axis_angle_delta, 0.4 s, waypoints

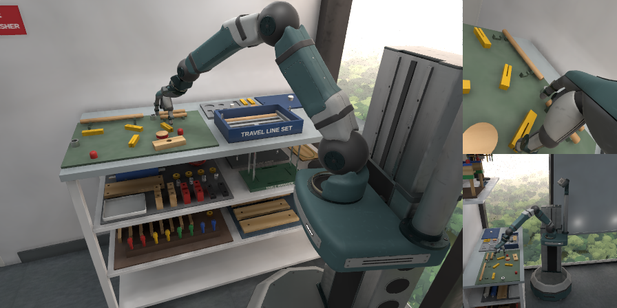R 554 -449 60, 15 -1 -99, 62 -78 10, 55, tips 15 -1 124, 15 94 125, 6 43 74. Base. Camera 378 573 460, -7 -87 -49, -100 8 1

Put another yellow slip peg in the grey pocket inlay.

position: -1.2 -0.1 -0.3; rotation: 0.78 0.27 -0.57 7.3; gripper: 5.4; thumb: 0.0 0.0 0.0; index: 0.0 0.0 0.0; middle: 0.0 0.0 0.0
base: 0.0 0.0 0.0
